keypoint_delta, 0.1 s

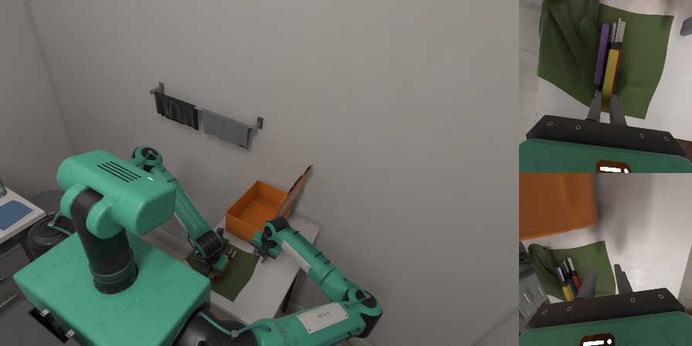R 100 1001 751, -21 97 12, 88 24 -40, 33. L -66 1012 682, 9 98 18, 90 0 -43, 15. Base. Camera 1063, 6 61 79, 99 -10 0

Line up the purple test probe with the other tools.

R500500500 L500502500495499502505499497 B500500500
